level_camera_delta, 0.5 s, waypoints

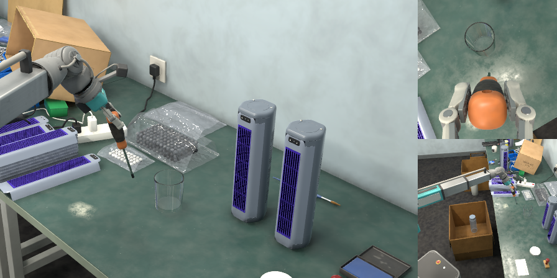R -189 695 1393, 57 79 24, 27 10 -96, 32. Camera 990, 2 47 88, 100 -4 0

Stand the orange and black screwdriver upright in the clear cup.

R500499500500500500490
